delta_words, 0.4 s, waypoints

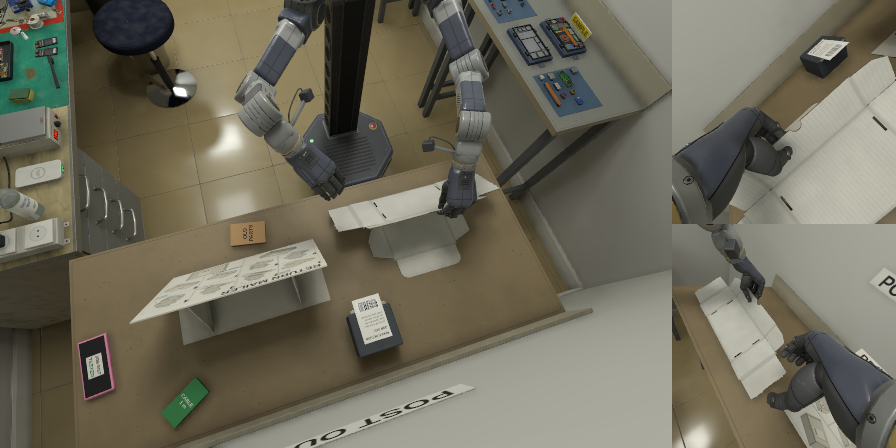R 2 745 402, 20 97 11, 77 -9 -64, 60, tips 15 9 125, 21 84 126, 4 84 125, -13 85 122, -28 87 109. L 323 843 365, -7 100 -5, -7 5 100, 0, tips 17 -43 121, 21 -56 126, 3 -52 124, -13 -49 122, -27 -51 110. Base. Camera 983, 3 94 35, 100 -3 0

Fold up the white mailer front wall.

R down 1 near 1 open 1t500499500i500500500m500500500r500500500l500500500 L left 5 up 8 away 21 tipnear 1 tipright 1 open 1t503473485i498522490m501509496r501504498l501502499 B500500500
